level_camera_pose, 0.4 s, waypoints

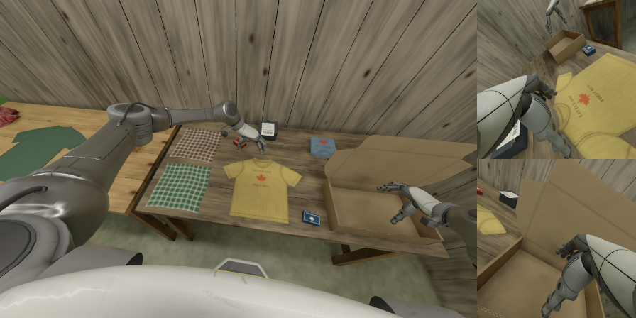R 554 570 236, -8 99 14, 17 -13 98, 104, tips 9 -10 133, 25 112 135, 7 113 135, -11 113 131. L 54 593 522, 0 100 0, -99 0 14, 104, tips 9 10 133, 25 -112 135, 6 -113 135, -11 -113 131. Base. Head 9 52. Camera 736, 0 79 62, 100 0 0
R638643309492599514517487598104t500500500i500500500m500500500r500500500 L514648380500600500401500514104t500500500i500500500m500500500r500500500 B500500500 E500500

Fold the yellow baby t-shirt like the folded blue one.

R605649330476596518499482598104
